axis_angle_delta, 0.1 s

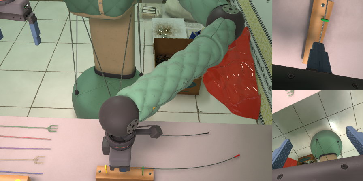R 726 -19 266, 0 0 -100, 0 -100 0, 110. L 956 344 62, 0 1 -100, 99 16 0, 0. Camera 1342 461 742, -70 -15 -70, -21 98 0

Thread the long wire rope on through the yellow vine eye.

right position: 0.0 0.0 0.0; rotation: 0.68 -0.72 -0.12 0.1
left position: 0.3 -0.1 -0.1
